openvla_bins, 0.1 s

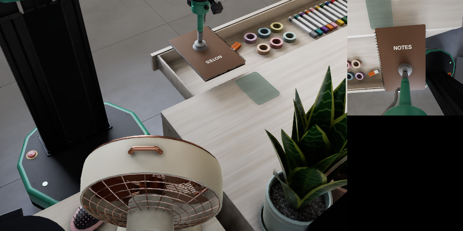R 81 -211 1249, 4 67 74, -86 40 -32, 0. Camera 1597, -4 -66 -75

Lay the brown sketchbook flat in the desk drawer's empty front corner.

126 134 144 128 128 128 0
